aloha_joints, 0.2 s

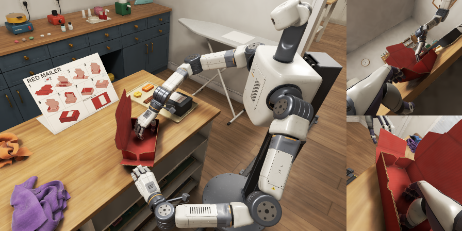R joints 64 27 -83 87 53 -49 24, 593 -14 837, 1 0 -100, 74 67 1, 45, tips 15 18 124, 22 79 125, 4 77 125, -12 80 122, -28 82 110. L joints 22 44 -23 70 134 -58 -94, 582 271 856, 34 -61 -71, -35 62 -70, 68, tips 15 -5 125, 21 -88 126, 4 -89 125, -12 -89 122, -27 -88 109. Torso joints 703. Base. Camera 512 856 1683, -4 -77 -63, -100 1 5
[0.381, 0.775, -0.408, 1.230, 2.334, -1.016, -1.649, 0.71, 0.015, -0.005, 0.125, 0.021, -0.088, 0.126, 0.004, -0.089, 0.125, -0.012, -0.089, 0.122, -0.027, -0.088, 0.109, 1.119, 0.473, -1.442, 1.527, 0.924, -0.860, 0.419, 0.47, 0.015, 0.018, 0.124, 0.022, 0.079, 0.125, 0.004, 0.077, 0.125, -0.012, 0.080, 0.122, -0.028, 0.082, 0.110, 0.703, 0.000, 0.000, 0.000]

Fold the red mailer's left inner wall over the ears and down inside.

[0.455, 0.774, -0.455, 1.224, 2.295, -1.047, -1.588, 0.61, 0.015, -0.010, 0.125, 0.021, -0.084, 0.125, 0.004, -0.084, 0.125, -0.012, -0.084, 0.122, -0.028, -0.085, 0.109, 1.103, 0.471, -1.450, 1.508, 0.919, -0.839, 0.411, 0.30, 0.016, 0.024, 0.124, 0.022, 0.080, 0.125, 0.005, 0.075, 0.125, -0.012, 0.080, 0.122, -0.028, 0.082, 0.110, 0.702, 0.000, 0.000, 0.000]
